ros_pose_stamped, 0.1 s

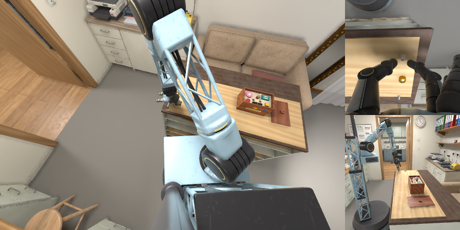R 537 172 54, 19 -9 -98, 42 91 -1, 24, tips 0 -25 176, 30 125 157, 0 22 178, -30 124 157. Camera 2 201 952, 43 -2 -90, -5 -100 0
pose: {position: {x: 0.5375, y: 0.1721, z: 0.0539}, orientation: {x: 0.212, y: 0.972, z: -0.025, w: 0.102}}
gripper: {position: 0.0243}
thumb: {thumb_x: 0.0000, thumb_y: -0.0253, thumb_z: 0.1757}
index: {index_x: 0.0303, index_y: 0.1245, index_z: 0.1569}
middle: {middle_x: 0.0000, middle_y: 0.0223, middle_z: 0.1782}
ring: {ring_x: -0.0303, ring_y: 0.1243, ring_z: 0.1571}

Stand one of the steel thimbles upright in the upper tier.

pose: {position: {x: 0.5378, y: 0.1725, z: 0.0397}, orientation: {x: 0.211, y: 0.972, z: -0.024, w: 0.102}}
gripper: {position: 0.0160}
thumb: {thumb_x: 0.0000, thumb_y: -0.0204, thumb_z: 0.1757}
index: {index_x: 0.0303, index_y: 0.1244, index_z: 0.1572}
middle: {middle_x: 0.0000, middle_y: 0.0173, middle_z: 0.1782}
ring: {ring_x: -0.0303, ring_y: 0.1248, ring_z: 0.1565}
